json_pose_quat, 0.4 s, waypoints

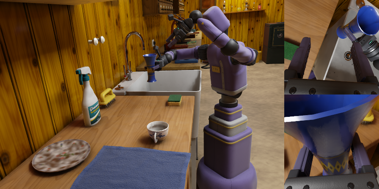R 507 -172 470, 95 28 -14, 28 -96 0, 50. L 481 -5 626, 55 -52 -65, -47 -84 28, 58. Camera 1198 953 761, -46 -83 -33, -86 51 -9
{"right": {"position": [0.507, -0.172, 0.470], "rotation": [0.094, -0.748, -0.109, -0.648], "gripper": 0.050}, "left": {"position": [0.481, -0.005, 0.626], "rotation": [0.226, 0.892, -0.172, 0.352], "gripper": 0.058}}

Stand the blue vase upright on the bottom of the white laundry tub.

{"right": {"position": [0.480, -0.264, 0.449], "rotation": [0.003, -0.756, -0.001, -0.655], "gripper": 0.040}, "left": {"position": [0.459, 0.017, 0.634], "rotation": [0.227, 0.893, -0.173, 0.349], "gripper": 0.068}}
